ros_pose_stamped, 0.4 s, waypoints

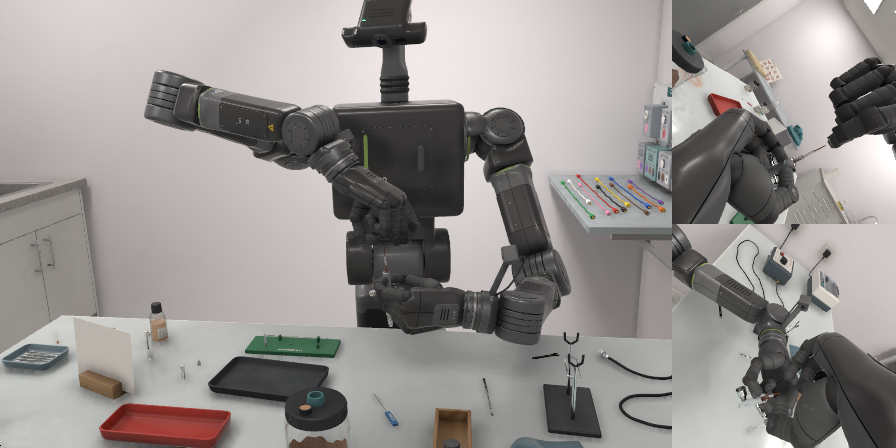R 440 -41 226, 2 4 -100, 34 94 5, 10, tips 18 29 106, 18 65 107, 6 44 74, -9 40 66, -21 39 59. L 434 -49 173, -67 -72 18, -73 68 0, 0, tips 18 -35 106, 19 -55 108, 7 -45 63, -10 -43 56, -22 -42 51. Base. Camera 1378 -68 502, -97 -5 -24, -4 100 -4
right_pose: {position: {x: 0.4398, y: -0.0413, z: 0.2255}, orientation: {x: 0.172, y: 0.985, z: 0.023, w: 0.008}}
right_gripper: {position: 0.0100}
right_thumb: {thumb_x: 0.0177, thumb_y: 0.0293, thumb_z: 0.1059}
right_index: {index_x: 0.0177, index_y: 0.0649, index_z: 0.1074}
right_middle: {middle_x: 0.0060, middle_y: 0.0438, middle_z: 0.0742}
right_ring: {ring_x: -0.0095, ring_y: 0.0401, ring_z: 0.0662}
right_little: {little_x: -0.0215, little_y: 0.0389, little_z: 0.0591}
left_pose: {position: {x: 0.4335, y: -0.0489, z: 0.1726}, orientation: {x: 0.257, y: -0.587, z: 0.306, w: 0.704}}
left_gripper: {position: 0.0000}
left_thumb: {thumb_x: 0.0181, thumb_y: -0.0349, thumb_z: 0.1062}
left_index: {index_x: 0.0189, index_y: -0.0545, index_z: 0.1080}
left_middle: {middle_x: 0.0066, middle_y: -0.0453, middle_z: 0.0629}
left_ring: {ring_x: -0.0100, ring_y: -0.0427, ring_z: 0.0559}
left_little: {little_x: -0.0220, little_y: -0.0416, little_z: 0.0505}
base: {forward: 0.0000, left: 0.0000, turn_left: 0.000}

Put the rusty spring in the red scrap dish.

right_pose: {position: {x: 0.4406, y: -0.0407, z: 0.2152}, orientation: {x: 0.176, y: 0.984, z: 0.027, w: 0.008}}
right_gripper: {position: 0.0065}
right_thumb: {thumb_x: 0.0177, thumb_y: 0.0318, thumb_z: 0.1059}
right_index: {index_x: 0.0177, index_y: 0.0627, index_z: 0.1074}
right_middle: {middle_x: 0.0060, middle_y: 0.0439, middle_z: 0.0733}
right_ring: {ring_x: -0.0100, ring_y: 0.0401, ring_z: 0.0653}
right_little: {little_x: -0.0211, little_y: 0.0388, little_z: 0.0589}
left_pose: {position: {x: 0.4335, y: -0.0490, z: 0.1728}, orientation: {x: 0.256, y: -0.587, z: 0.307, w: 0.704}}
left_thumb: {thumb_x: 0.0211, thumb_y: -0.0550, thumb_z: 0.0952}
left_index: {index_x: 0.0238, index_y: -0.0336, index_z: 0.0900}
left_middle: {middle_x: 0.0066, middle_y: -0.0454, middle_z: 0.0630}
left_ring: {ring_x: -0.0105, ring_y: -0.0422, ring_z: 0.0565}
left_little: {little_x: -0.0215, little_y: -0.0416, little_z: 0.0509}
